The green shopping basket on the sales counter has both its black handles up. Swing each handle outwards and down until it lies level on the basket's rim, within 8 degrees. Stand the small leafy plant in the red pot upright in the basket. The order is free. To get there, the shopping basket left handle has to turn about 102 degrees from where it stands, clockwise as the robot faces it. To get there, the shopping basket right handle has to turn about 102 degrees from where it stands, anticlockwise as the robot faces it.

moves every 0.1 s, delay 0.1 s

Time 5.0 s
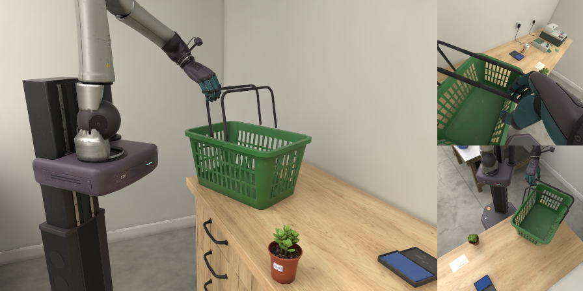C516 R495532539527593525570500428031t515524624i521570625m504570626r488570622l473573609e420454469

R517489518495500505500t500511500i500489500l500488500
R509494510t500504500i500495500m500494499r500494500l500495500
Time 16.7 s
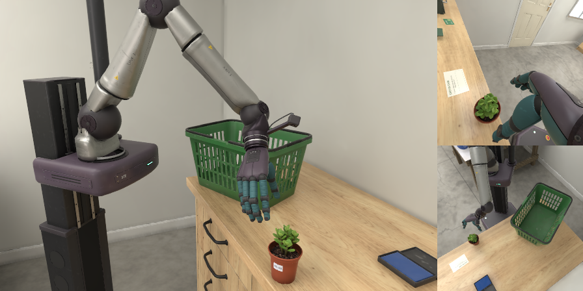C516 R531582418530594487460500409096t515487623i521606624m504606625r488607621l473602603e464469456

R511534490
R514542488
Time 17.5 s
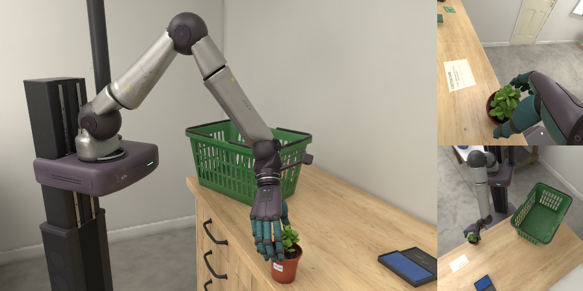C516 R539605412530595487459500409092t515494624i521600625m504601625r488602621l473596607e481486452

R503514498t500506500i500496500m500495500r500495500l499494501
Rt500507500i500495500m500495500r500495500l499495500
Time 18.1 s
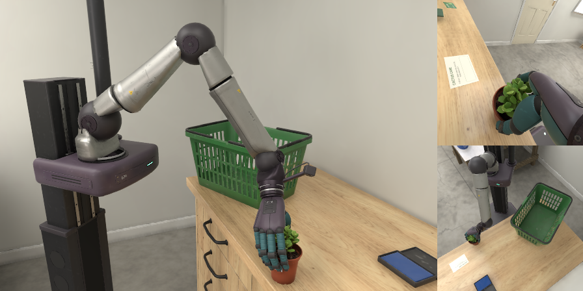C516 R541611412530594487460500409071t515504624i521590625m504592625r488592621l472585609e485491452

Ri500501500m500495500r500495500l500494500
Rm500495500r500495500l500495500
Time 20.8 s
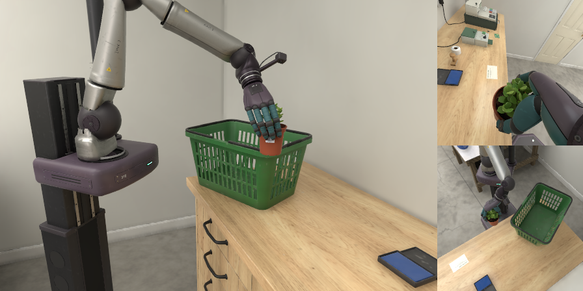C516 R537545460533595500502500400064t515507624i521586625m504587625r488582622l472583609e442458466

R493489566500481500500
R493494567500481500500
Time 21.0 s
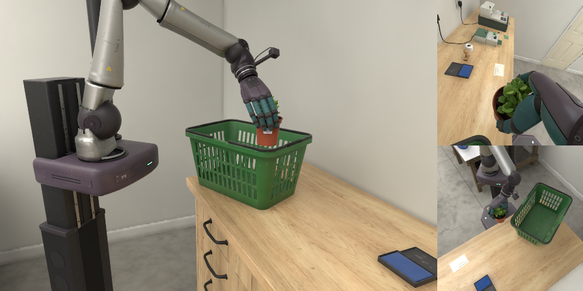C516 R536542471532595504513500401064t515507624i521586625m504587625r488582622l472583609e439457467

R493497567500481500500e503501504
R493498567500481500500
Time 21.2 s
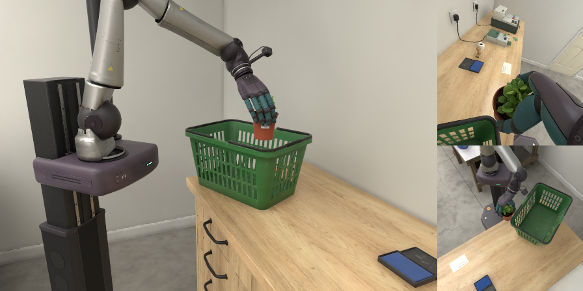C516 R535541483531595507524500403064t515507624i521586625m504587625r488582622l472583609e438457469

R493499568501481500500
R493499568501481500500
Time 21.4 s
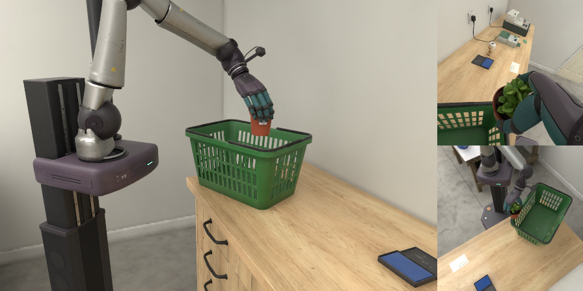C516 R535541495530595511535499406064t515507624i521586625m504587625r488582622l472583609e439457469

R493499568501480500500
R493499568500480500500
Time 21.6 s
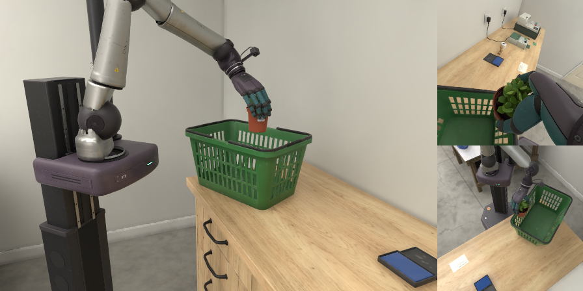C516 R534541507529595514545500411064t515507624i521586625m504587625r488582622l472583609e441458471

R493499568500480500500
R493500567501482500500
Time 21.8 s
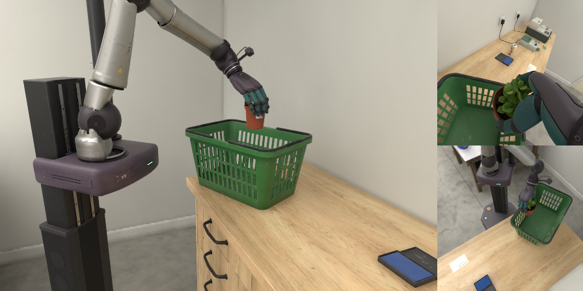C516 R533541519527595517555500417064t515507624i521586625m504587625r488582622l472583609e443459473

R493503565501484499500
R494507558501488499500
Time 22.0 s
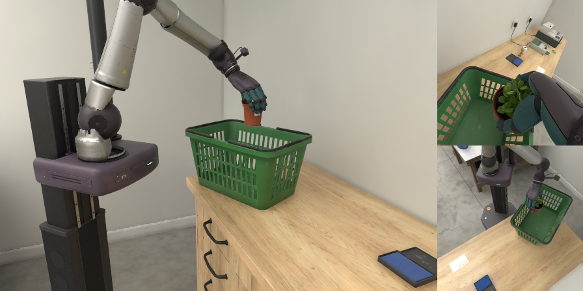C516 R532542531525595520564500423064t515507624i521586625m504587625r488582622l472583609e446460475

R495509547500492499500
R496509532500496500500
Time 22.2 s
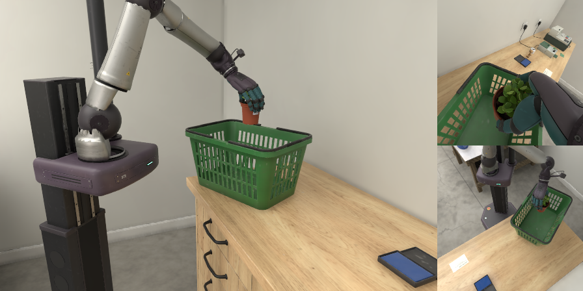C516 R531543541524595522569500428064t515507624i521586625m504587625r488582622l472583609e450462479

R497505516
hold
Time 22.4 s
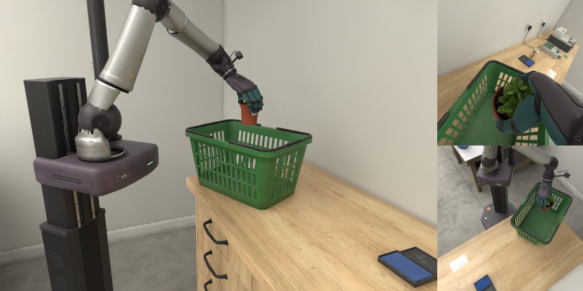C516 R531545546523595522571499429064t515507624i521586625m504587625r488582622l472583609e453464482

hold
Rt500517499i498490499m501493499r501497500
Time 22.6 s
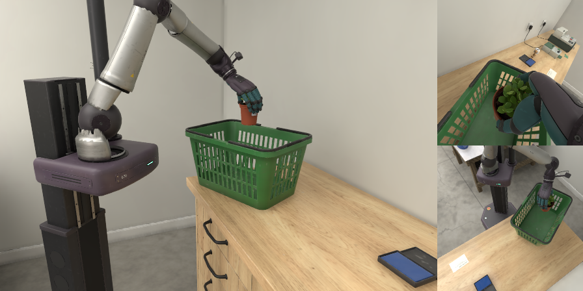C516 R531545547523595523571500429064t515507624i521586625m504587625r488582622l472583609e454464483

hold
R498501500
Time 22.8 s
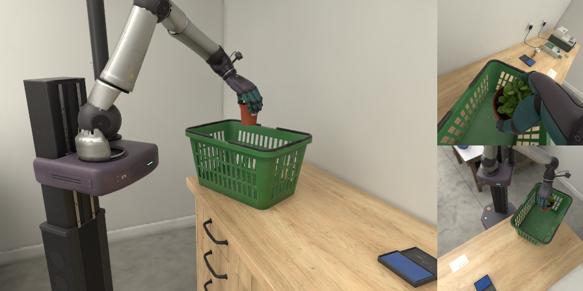C516 R531545547523595523571500429064t515507624i521586625m504587625r488582622l472583609e454464483

R498511499
R499525499e512507504
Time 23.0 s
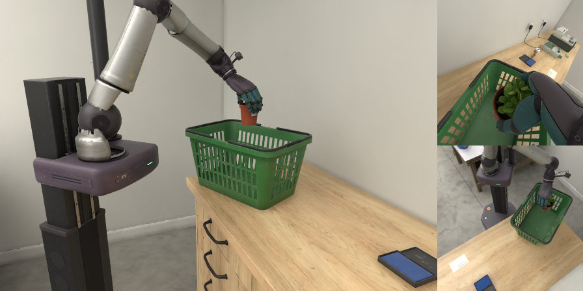C516 R530545547523595523571500429064t515507624i520586625m504587625r488582622l472583609e454464483

R499541499501500500500e518512508
R500553499e522515512
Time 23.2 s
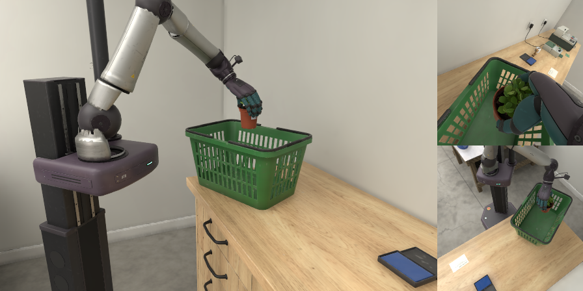C516 R530550547523595523571500430064t515507624i520586625m504587625r488582622l472583609e455465484

R499560499e524518516
R498563499e526521519
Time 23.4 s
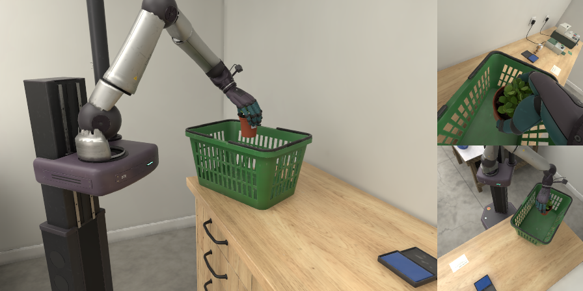C516 R531560547523595523571500429064t515507624i520586625m504587625r488582622l472583609e459467485

R498564498
R498565499
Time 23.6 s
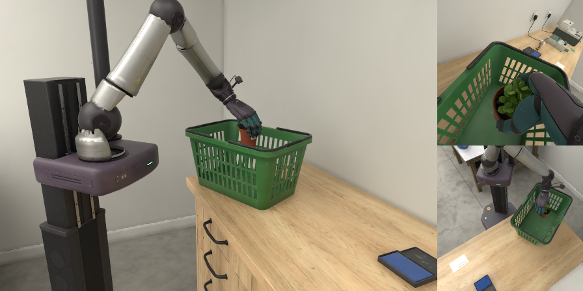C516 R531571547523594524571500430064t515507624i520586625m504587625r488582622l472583609e463470488

R498565499
R498563499
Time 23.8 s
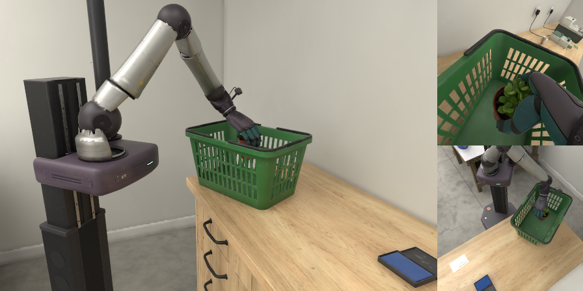C516 R531582547523594523571500429064t515507624i520586625m504587625r488582622l472583609e467475492

R498556499
R498548499e519530519
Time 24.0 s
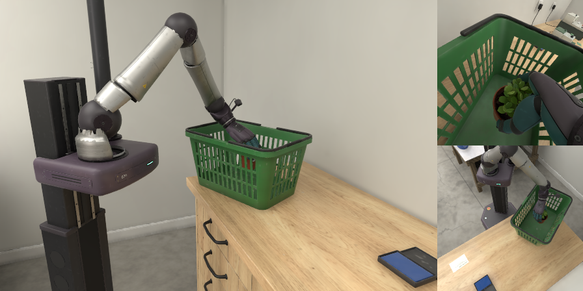C516 R531593547523595524571501430064t515507624i520586625m504587625r488582622l472583609e471480496

R498537499e516525514
R498529499
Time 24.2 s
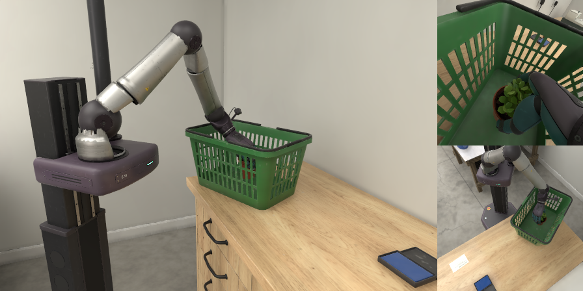C516 R531602547523595523571500429064t515507624i520586625m504587625r488582622l472583609e475485500

R498522499
R499518499t499513500i500493501m500495500r500498500
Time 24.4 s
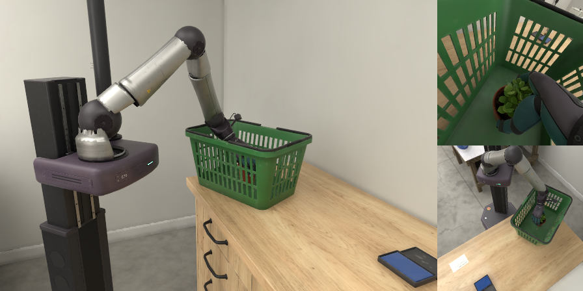C516 R531607547523594524571500430064t515507624i520586625m504587625r488582622l472583609e477488502

R499512499t500504500i500498500m500498500r500499500
Rt500499500i500501500m500501500r500501500l500501500
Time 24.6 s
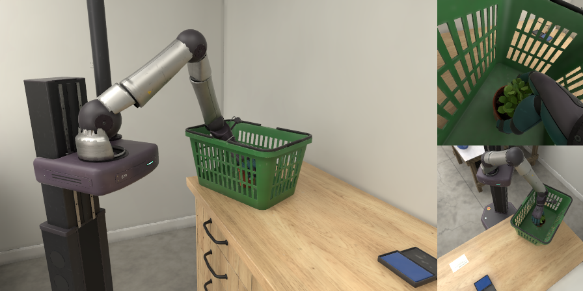C516 R531610547523594524571500430065t515507624i520586625m504587625r488582622l472583609e478491503

Rt500497500i500503500m500503500r500503500l500504500
Rt500496500i499505500m500505500r500505500l500505500
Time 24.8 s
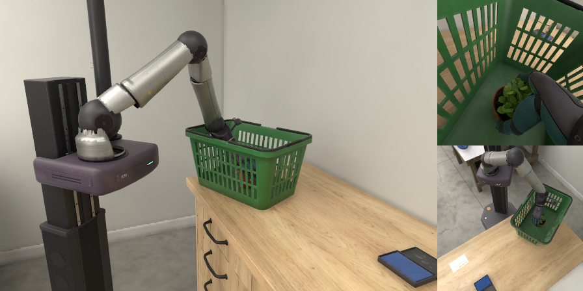C516 R531611547523594524571500430068t515505624i521587625m504588625r488583622l472583609e479492504

Rt500485500i500516500m500516500r500520500l500514496
Rt500482498i500518499m500517500r500522500l500515494
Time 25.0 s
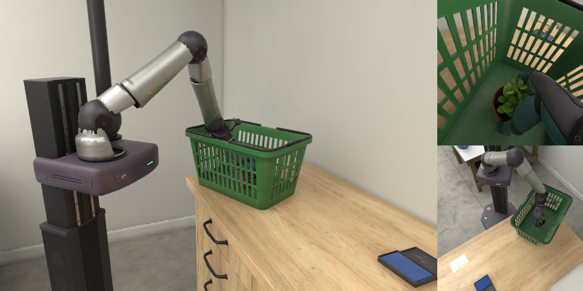C516 R531611547523594524571500430075t515502624i520591625m504592626r488587622l472588609e479492504

Rt500488498i501511498m500512499
Rt500497499i501503499
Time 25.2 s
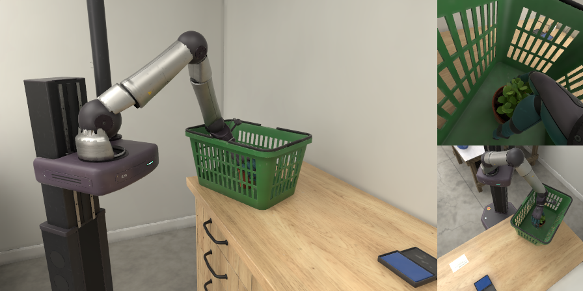C516 R531611547523594524571500429096t515488623i520606624m504605626r488604622l472599605e479492504

hold
hold
Ri500501500
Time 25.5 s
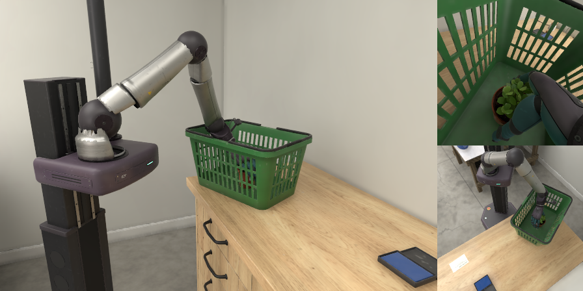C516 R531611547523594524571500429096t515488623i521606624m504607625r488607622l472602603e479492504

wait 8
R496489497
R493477494
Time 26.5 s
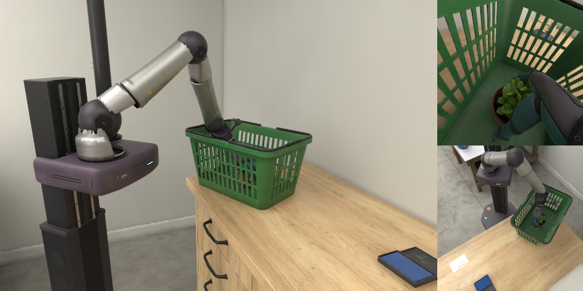C516 R531611547523594524571500429096t515488623i521606624m504607625r488607622l472602603e479492504

R490463490
R489455489
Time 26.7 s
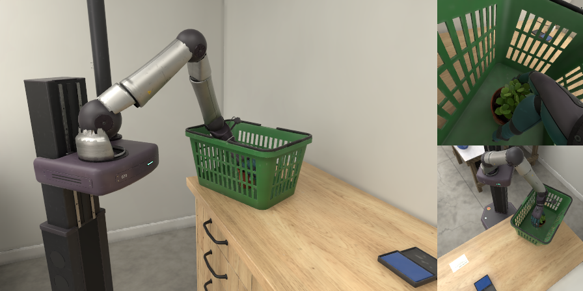C516 R530608546523594524571501429096t515488623i521606624m504607625r488607622l472602603e477489502

R489450490
R491447492
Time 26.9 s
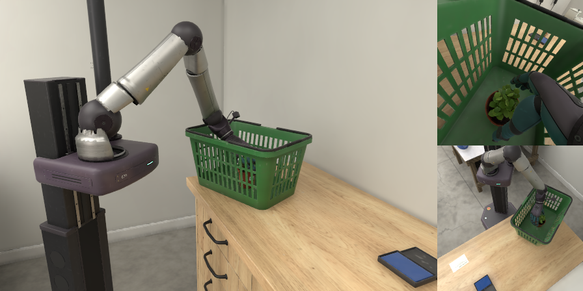C516 R528601544523594524571500429096t515488623i521606624m504607625r488607622l472602603e474484499

R494443494e476471474
R496440496
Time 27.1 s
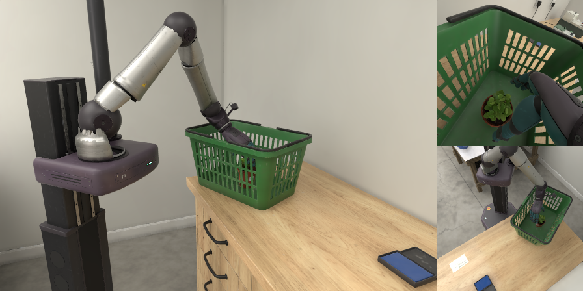C516 R527592543523594524571500429096t515488623i521606624m504607625r488607622l472602603e470478495

R498439498
R498438499
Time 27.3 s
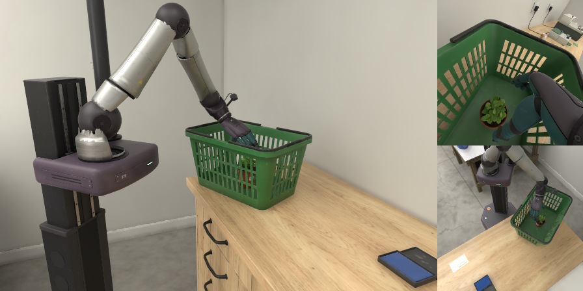C516 R526582542523594524571500429096t515488623i521606624m504607625r488607622l472602603e465473490

R496437498
R494437497
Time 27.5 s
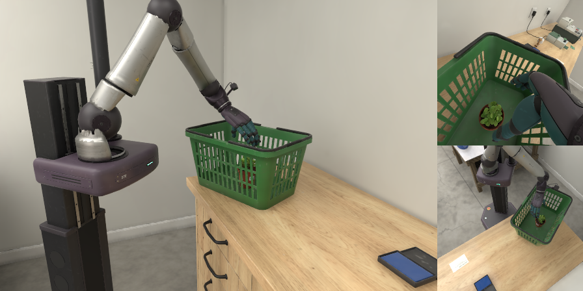C516 R526572542523594524571500429096t515488623i521606624m504607625r488607622l472602603e460469487

R491438494
R488439492
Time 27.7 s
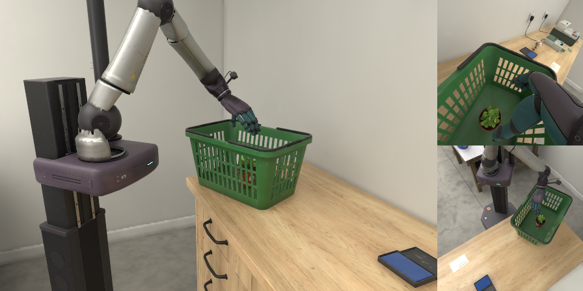C516 R525561542523594524571500429096t515488623i521606624m504607625r488607622l472602603e455465483

R485442489
R482446488
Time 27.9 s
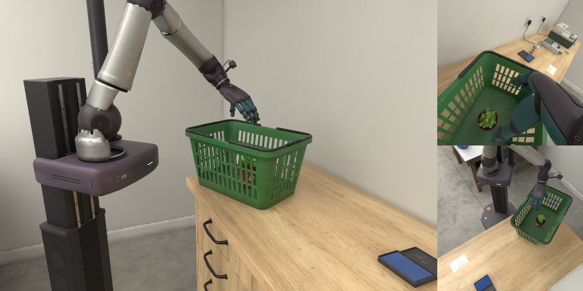C516 R524550541523594524571500429096t515488623i521606624m504607625r488607622l472602603e449461480

R483455489
R486465491
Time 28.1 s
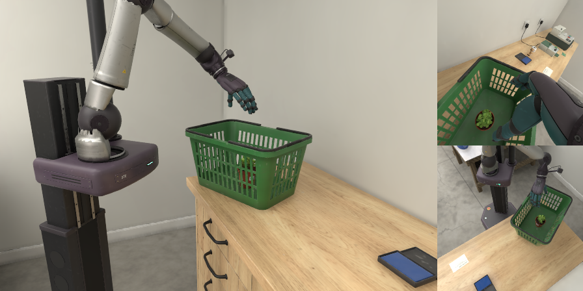C516 R521541539523594524571500429096t515488623i521606624m504607625r488607622l472602603e442459477

R492479494
R496490497
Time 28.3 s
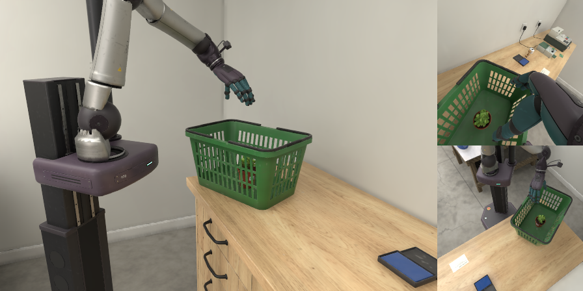C516 R518534537523594524571500430096t515488623i521606624m504607625r488607622l472602603e437457475

hold
hold
